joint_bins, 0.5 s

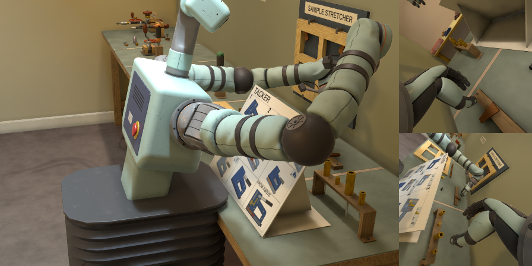R joints 71 99 -20 111 156 -97 13, 432 -280 322, 0 0 -100, 50 87 0, 52, tips 13 7 105, 17 72 105, 3 72 105. L joints 83 36 -44 67 131 -100 -29, 595 51 112, 3 -4 -100, 22 98 -3, 26, tips 12 -20 104, 18 -59 105, 3 -59 106. Torso joints 155. Base. Camera -223 -1216 693, 27 89 -37, 96 -29 0

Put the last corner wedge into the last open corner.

128 128 128 128 128 128 128 166 128 128 128 128 128 128 128 128 128 125 115 129 87 125 125 102 103 128 129 128 128 126 128 128 126 128 128 128 128 128
